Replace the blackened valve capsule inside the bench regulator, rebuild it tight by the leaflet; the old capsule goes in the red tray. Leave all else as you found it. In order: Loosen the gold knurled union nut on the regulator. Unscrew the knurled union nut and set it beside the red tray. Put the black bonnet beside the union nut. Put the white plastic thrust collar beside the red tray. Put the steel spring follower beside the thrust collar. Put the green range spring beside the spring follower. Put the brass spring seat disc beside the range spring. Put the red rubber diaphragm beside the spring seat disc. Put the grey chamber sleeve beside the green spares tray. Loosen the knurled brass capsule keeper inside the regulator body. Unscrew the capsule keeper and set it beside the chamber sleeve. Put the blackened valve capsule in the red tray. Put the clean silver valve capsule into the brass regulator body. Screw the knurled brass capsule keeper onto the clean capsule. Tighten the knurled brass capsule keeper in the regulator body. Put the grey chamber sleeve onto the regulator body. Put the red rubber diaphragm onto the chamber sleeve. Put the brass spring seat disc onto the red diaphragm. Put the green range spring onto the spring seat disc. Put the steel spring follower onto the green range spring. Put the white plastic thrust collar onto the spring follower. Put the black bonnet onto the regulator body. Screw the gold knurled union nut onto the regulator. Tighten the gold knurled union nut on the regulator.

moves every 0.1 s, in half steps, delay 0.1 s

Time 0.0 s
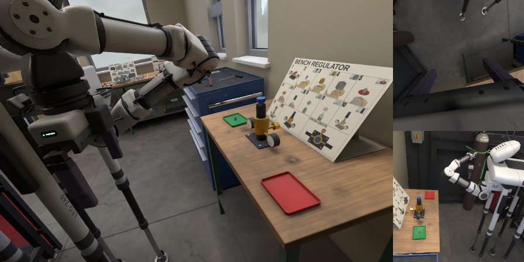C527 R451547311500600499494501600110e499513385

hold
R500494500
R500480500e500482500
R500464500e500464500
R500454500e500454500
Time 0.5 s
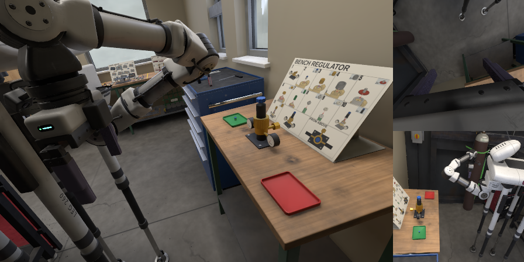C527 R451544311500600500494500600110e499512385

R500456500e500456500
R500464500e500460500
R500480500e501474501
hold
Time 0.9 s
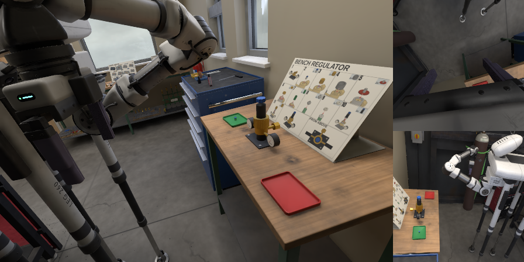C527 R451535311500600499494501600110e499502385

hold
hold
hold
hold
B505501504
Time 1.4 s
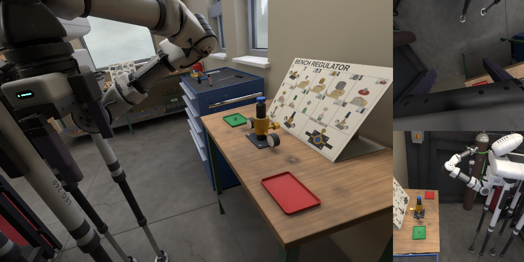C527 R451535311500600499494501600110e499501385

B517503512
B532507523
B545510533
B552511538
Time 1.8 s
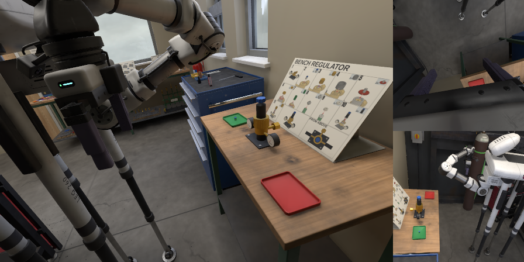C527 R463535319500600500489500599110e505501392

B552511538
B546510534
B534508525
B518504514
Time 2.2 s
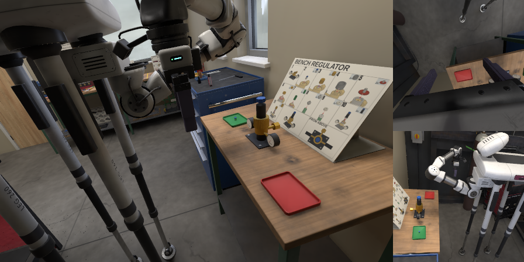C527 R490535338500600499478501598110e524501415

hold
hold
hold
hold
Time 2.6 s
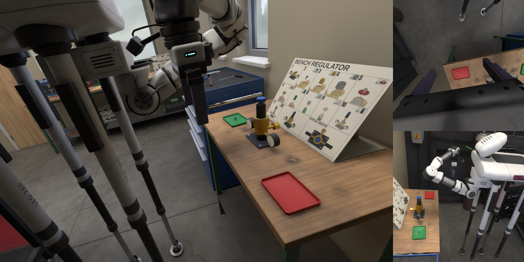C527 R493535340500600500477501597110e527501421

hold
hold
hold
R516500515
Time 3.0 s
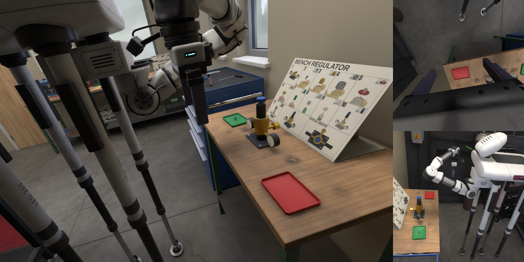C527 R493535340500600500477500597110e527501421

R536500532
R554498551
R565498569e472514588
R567500579e451494606
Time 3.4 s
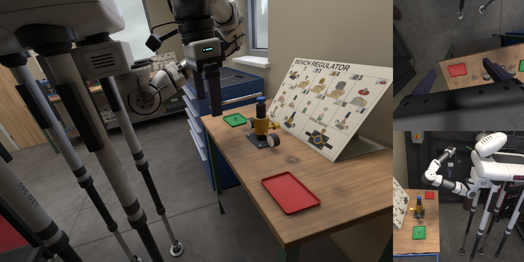C527 R502535348500600499477501597110e527505428

R561500584e442492604
R553502588e434494597
R549504592e434504589
R549506592e431504580
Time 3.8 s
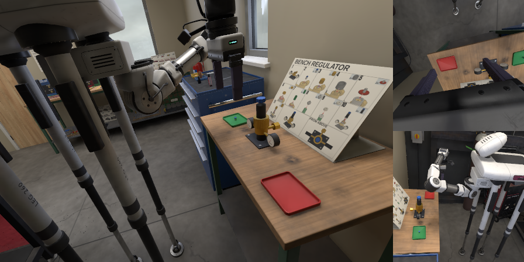C527 R515535367500600499477501597110e515505451

R550508591e425496572
R553510588e431500562
R556512585e438498549
R560518583e446502540
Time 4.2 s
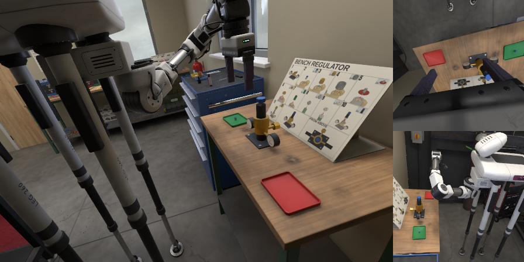C527 R526537386500600499477501597110e499506467

R560522583e457512534
R557526580e455500527
R557532580e462502522
R555540576
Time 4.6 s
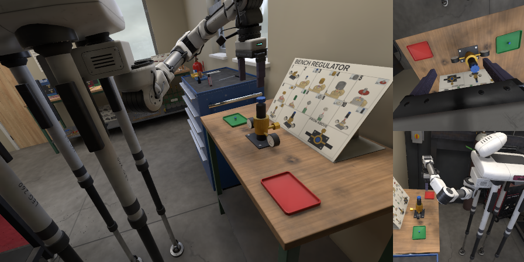C527 R539542404500600499477501597110e488507475

R551546569
R538542553
R525532535503498500500
R512518516
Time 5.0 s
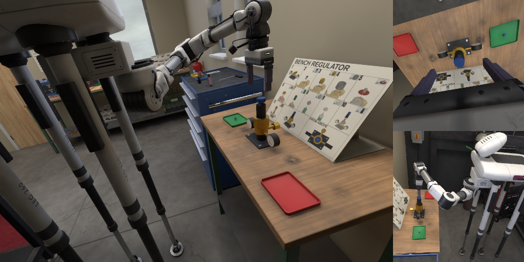C527 R549551418500600500477500597110e485513479

hold
hold
hold
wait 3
R499500499
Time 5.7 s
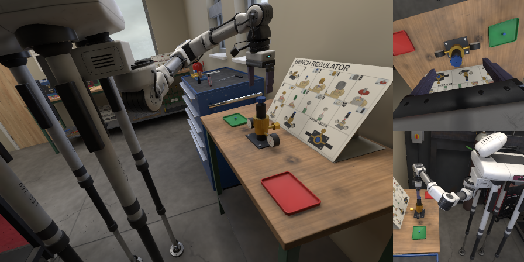C527 R550553419500600501476499597110e485514479

hold
hold
hold
R503520497500502500470
R505546494
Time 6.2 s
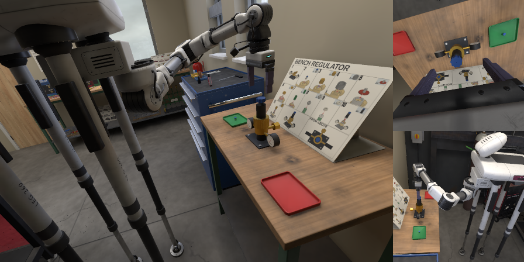C527 R550553419500600501476499597110e485514479

R507570493e506530505
R507582493500502500500e505536507
R504586496e502538507
R501582499
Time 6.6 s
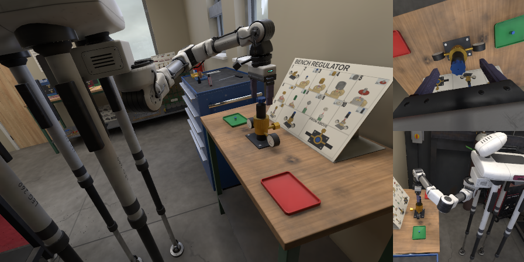C527 R551566418500600501477499597089e487521480

R500564500
R500544500
R500528500
R500518500
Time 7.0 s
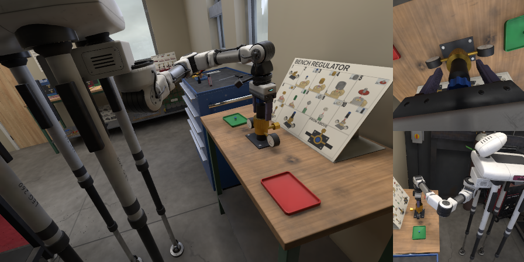C527 R551581417500600501478499597080e487528481

R500508500
hold
hold
R497502503
R495498503500508500500
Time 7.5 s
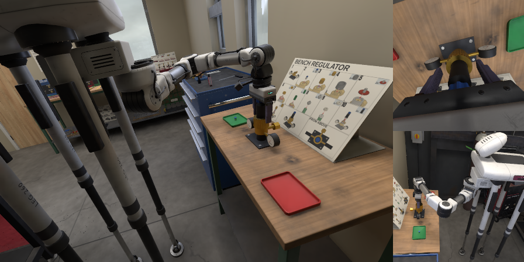C527 R551582417500600500478500597080e487529481

R497496503500544500500e495498503
R499496501500584500500
R500498500500602500500
R500500500499606501500e504514498
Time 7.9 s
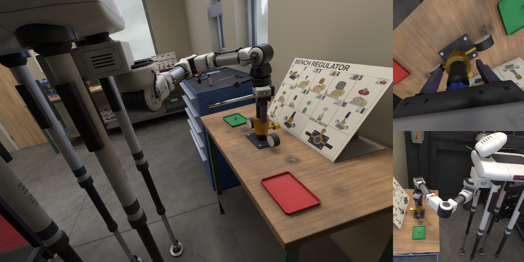C527 R551582418501600500520500598080e486530482

R500500500499606501500
R500500500500606500500e499506501
R500500500500606500500
R500500500500606500500e504510498
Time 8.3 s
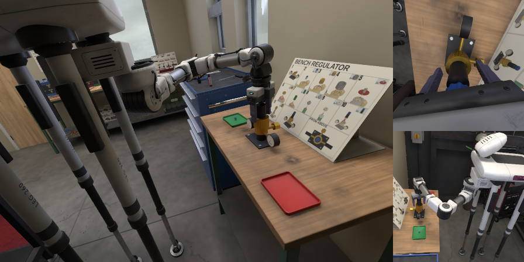C527 R551582418500600500584500554080e487533482

R500500500499606499500
R500502500500606500500e499506501
R500502500500606500500
R500498500500606500500
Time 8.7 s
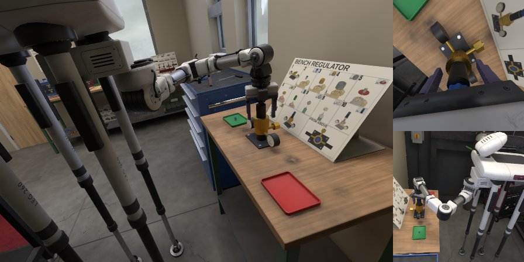C527 R551582418500600500597500477080e487535482

R500498500500606500500e503508500
R499500499500606500500
R500500500500606500500e501502501
R500502500499606501500
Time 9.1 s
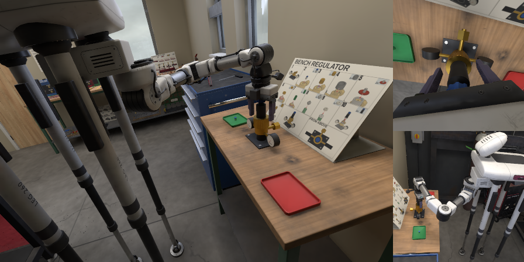C527 R551582418500600500551500414080e487537482

R500500500499606501500e503504500
R501500499499606499500
R500500500499606499500e501504499
R500500500500598500500
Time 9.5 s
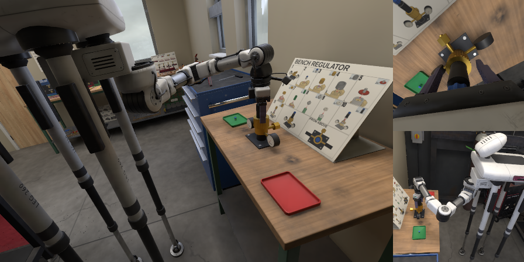C527 R551582418500600500474500404080e488539481

R500500500500560500500
R500500500500522500500
hold
R500500500500500500460
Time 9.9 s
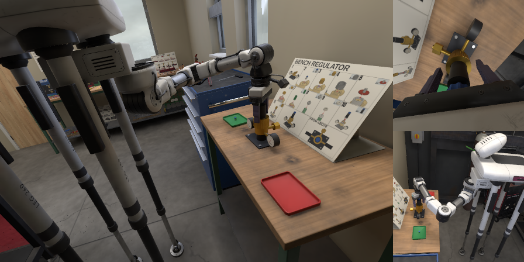C527 R551582418500600500440500420080e488539481

R500500500500498500460
R500500500500498500460
hold
R500500500500500500460
R500500500500500500490
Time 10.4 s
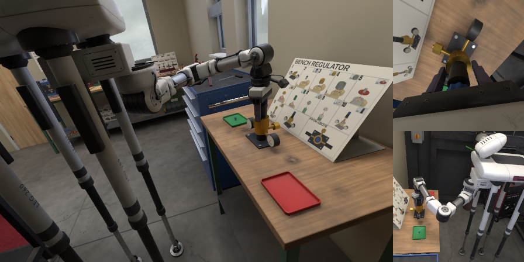C527 R551582418500600500441500420058e488539481

R500500500500494500490
R500500500500456500490
R500500500500416500500e501494499
R500500500500398500500
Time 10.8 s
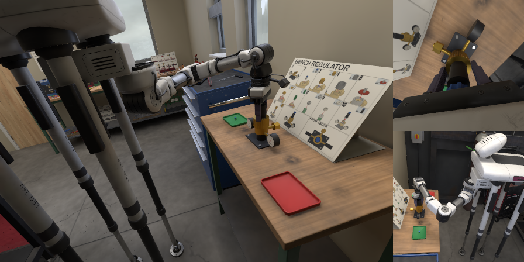C527 R551582418500600500451500413058e488540481

R500500500500394500500e499486501
R500500500500394500500
R500500500500394500500
R500500500500394500500e500494500
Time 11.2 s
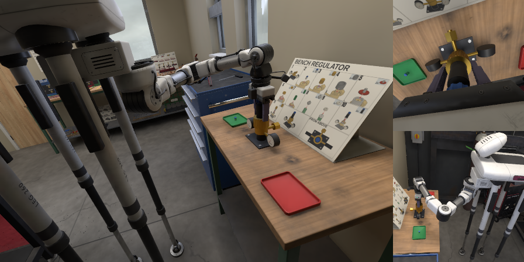C527 R551582418500600500527500404058e487537482

R500500500500396500500
R500500500501396501500e500488500
R500500500501396501500
R500500500501396501500e501484499
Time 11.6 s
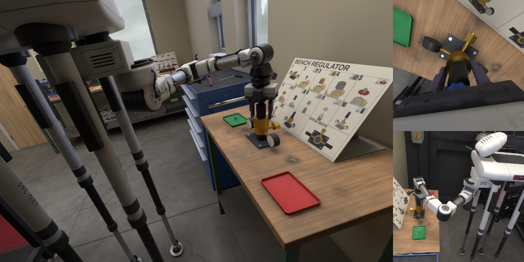C527 R551582418500600499587500451058e487536482

R500500500501396501500
R500500500501394501500
R500500500501394501500e500488500
R500500500501396501500
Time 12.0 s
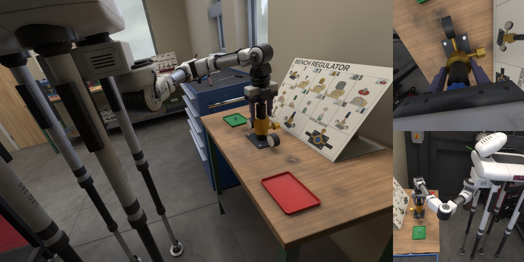C527 R551582418501600499598500518058e486534482

R500500500500396500500e497486500
R500500500500396500500
R500500500500396500500e497486500
R500500500500394500500
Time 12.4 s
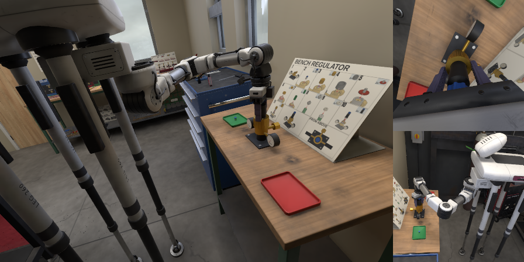C527 R551582418500600500548500588058e486531482

R501500501500394500500
R501500501500396500500e499482499
R501500501501396501500
R501500501501396501500
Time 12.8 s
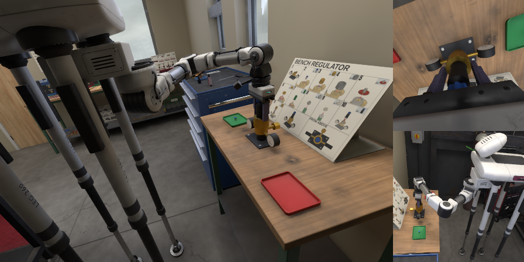C527 R551581418500600500471500596058e486528482

R501500501503394500500e503482497
R501500501503394500500
R501500501503402500500e500478497
R501500501501440501500
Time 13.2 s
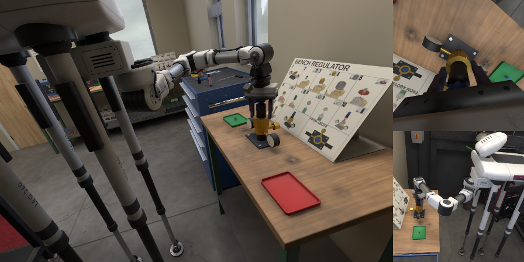C527 R551581418500600500417500555058e486525482

R501500501501480501500
hold
R501500501501500501500
R501500501501500501510
hold
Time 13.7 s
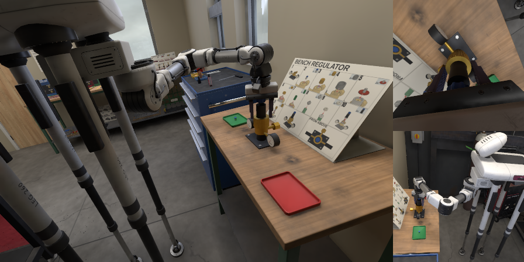C527 R551581418500600500402500521058e485524481

hold
hold
hold
hold
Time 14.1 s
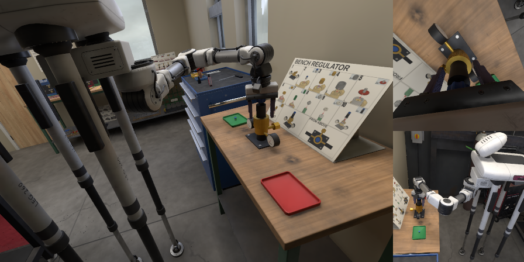C527 R551581418500600500402500521068e486523481

R499500499500508500500
R500500500500544500500
R500500500500582500500e500514503
R500500500500600500500
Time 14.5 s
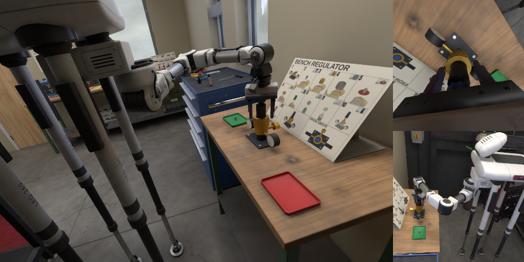C527 R551581418500600500410500543068e486524481

R500500500500604500500e503514500
R500500500499606501500
R500500500499604501500e503514500
R500502500500604500500
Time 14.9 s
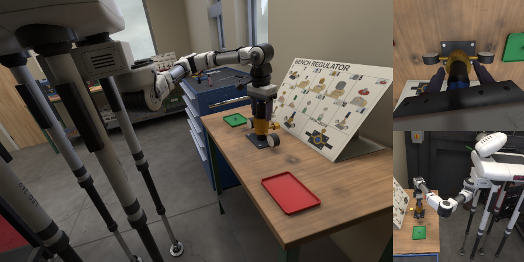C527 R551581418500600500466500594068e486528482

R500500500500604500500e503510500
R500500500500604500500
R500502500500604500500e499508501
R500502500500604500500
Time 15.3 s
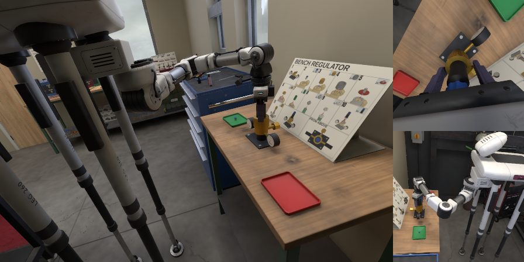C527 R551582418500600500543500590068e487531482

R500498500500604500500
R500498500499604501500e503510500
R500500500500604500500
R500502500500604500500
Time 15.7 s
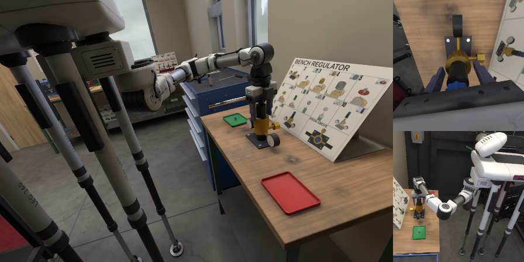C527 R551581418500600500594500533068e487533482

R499502499500604500500e499510501
R500500500500604500500
R500500500499604501500e499504501
R500500500499604501500
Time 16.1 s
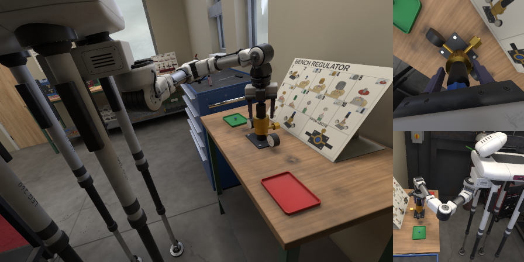C527 R551582418500600500590500457068e487536482

R500500500500606500500
R500500500499606499500e500508500
R500500500499604499500
R500500500500604500500
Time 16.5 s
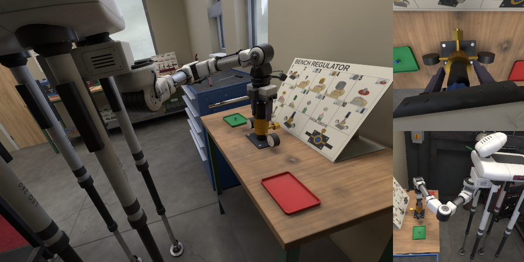C527 R551582418500600500541500409068e487537482

R500500500500604500500e500502500
R500502500500604500500
R500502500500596500500
R500502500499560501500
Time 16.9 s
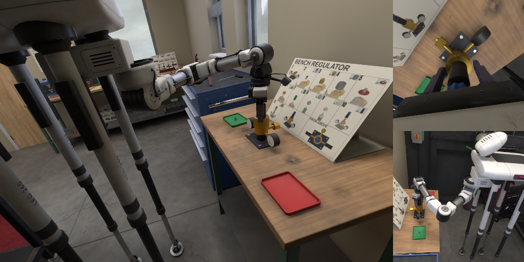C527 R551582418500600500456500410068e487539481

R500500500500522500500
hold
R500498500500500500460
R501500501500498500460
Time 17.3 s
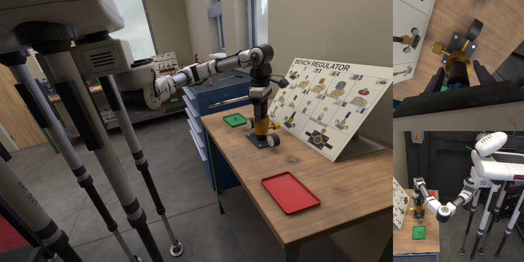C527 R551582418500600500441500419068e488540481

R500500500500498500460
R500500500500500500460
R500500500500494500490
R500500500500456500490e499482501
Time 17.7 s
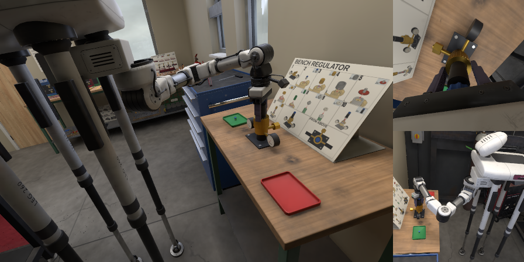C527 R551582418500600500442500419058e488540481

R500500500500416500490e496454502
R500500500500398500500e492456503
R500500500500396500500
R500500500501396501500e501486499
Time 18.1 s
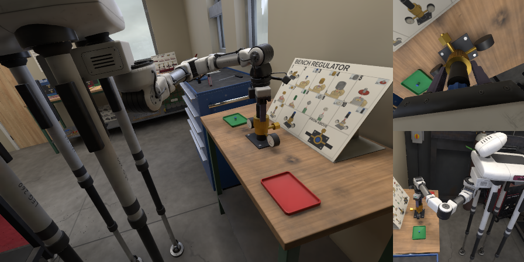C527 R551582418500600500489500401058e487533482

R500500500501396501500
R500500500501394499500e497484500
R500500500503394500500
R500500500501396501500e497482500
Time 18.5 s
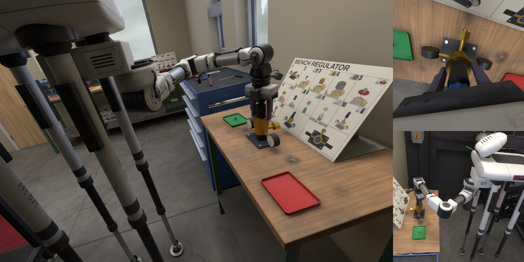C527 R551582418500600500571499429058e486531482

R500500500501396501500
R500500500501396501500
R500500500501396501500e503482497
R500500500501394501500
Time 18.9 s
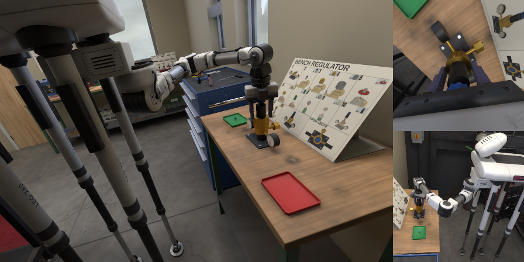C527 R551582418501600500600499500058e486528482

R500500500501394501500e500478497
R500500500500396500500
R500500500500396500500e500484497
R500500500500396500500e501496499
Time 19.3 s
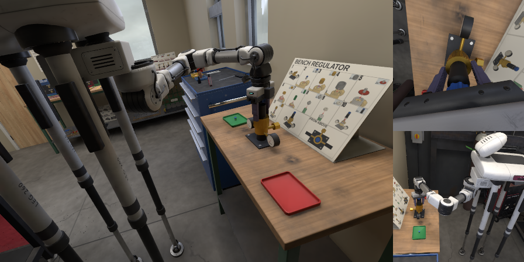C527 R551582418501600500570500571058e485524481

R500500500500396500500
R501500501500394500500
R501500501500394500500e497478497
R501500501500396500500
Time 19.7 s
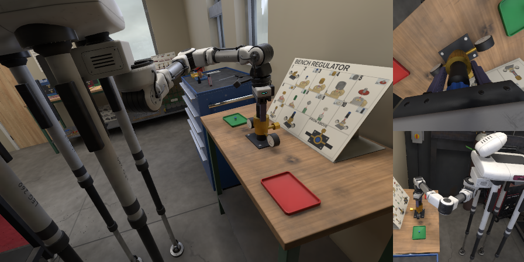C527 R551582418500600500499500600058e485523481

R501500501500396500500
R501500501500394500500e500478494
R501500501501394499500
R501500501503396500500e497470495
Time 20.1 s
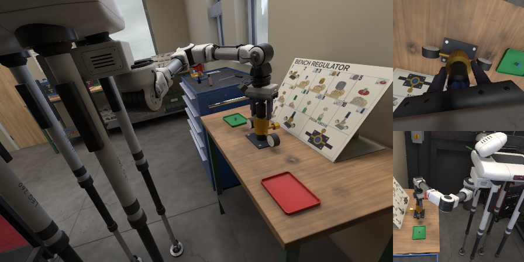C527 R551581418500600500428500569058e485518480

R501500501501404501500
R501500501501438501500
hold
hold
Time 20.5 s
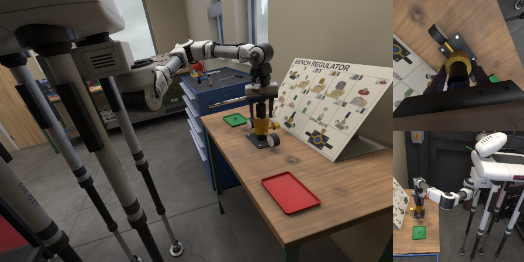C527 R551581418500600500402500520058e484514480

hold
R501500501501500501510
hold
hold
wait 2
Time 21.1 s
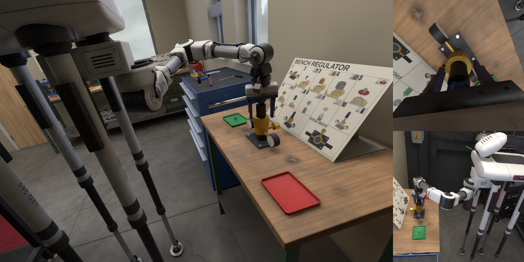C527 R551581418500600500402500519068e484513479

hold
R499500499500524500500
R499500499500566500500e499512504
R500500500500594500500
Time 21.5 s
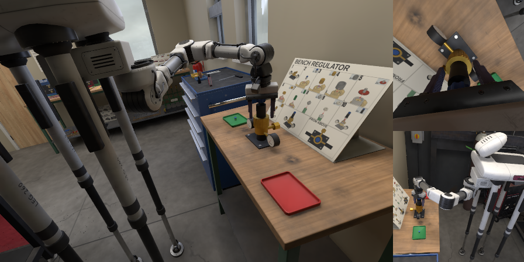C527 R551581418500600500406500533068e485514479

R500500500500604500500e499520507
R500500500499604501500
R500500500499604501500e500520506
R500502500500604500500
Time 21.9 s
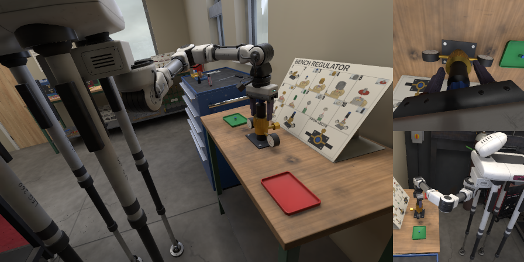C527 R551581418500600500455500590068e485518481

R500502500500604500500
R500500500500604500500e504520501
R500500500500604500500
R500500500500604500500e500514503
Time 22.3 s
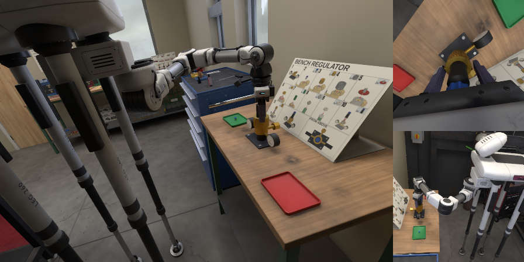C527 R551581418500600500532500595068e486523481

R500500500500604500500
R500500500500604500500e503514500
R500502500499604501500
R500500500499604501500e501514501
